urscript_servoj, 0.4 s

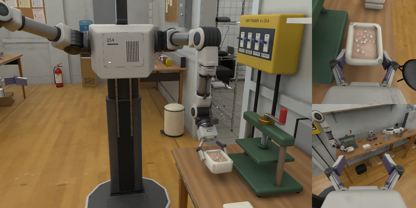R joints 125 43 79 62 -78 48, 630 -366 388, 39 92 -7, 91 -40 -9, 96. L joints 101 12 106 -6 55 -3, 612 325 64, 76 5 -65, 6 -100 0, 85. Torso joints 772. Camera 1516 -62 594, -94 16 -30, 16 99 0
servoj([2.1797, 0.7475, 1.3798, 1.0813, -1.3699, 0.8452]) # right
rq_move(0) # right
servoj([1.7573, 0.2112, 1.8452, -0.1055, 0.9562, -0.0584]) # left
rq_move(30) # left
set_torso([0.772])

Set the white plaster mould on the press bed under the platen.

servoj([2.1799, 0.7485, 1.3802, 1.0803, -1.3705, 0.8447]) # right
servoj([1.7483, 0.0925, 1.7834, 0.2997, 0.9190, -0.0069]) # left
rq_move(56) # left
